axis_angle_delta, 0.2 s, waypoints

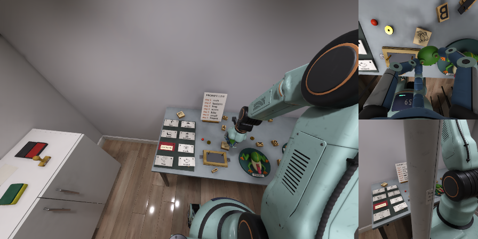R 394 -45 124, 0 1 -100, -45 -89 -1, 28, tips 0 -5 146, 47 27 147, -6 4 146. Base. Camera 42 218 768, 61 7 -79, 11 -99 0

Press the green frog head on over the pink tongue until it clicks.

position: -2.9 -5.6 -0.1; rotation: -0.05 0.04 -1.00 12.0; gripper: 1.3; thumb: 0.0 1.0 -0.6; index: -1.5 -0.8 -0.1; middle: 1.2 -0.8 -0.8
base: 0.0 0.0 0.0
